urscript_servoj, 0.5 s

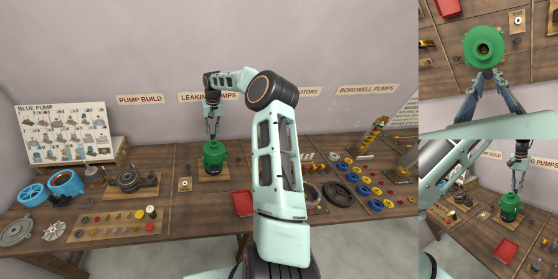R joints 20 55 36 64 -31 70 -165, 662 -27 220, 0 -1 -100, 2 100 -1, 25. Torso joints 436. Base. Camera 2 119 780, 73 -14 -66, -19 -98 0
servoj([0.3542, 0.9655, 0.6304, 1.1116, -0.5480, 1.2235, -2.8768])
rq_move(209)
set_torso([0.436])
set_base([0.000, 0.000, 0.0000])

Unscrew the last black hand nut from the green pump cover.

servoj([0.3611, 0.9662, 0.6492, 1.1057, -0.5603, 1.2401, -2.9767])
rq_move(218)
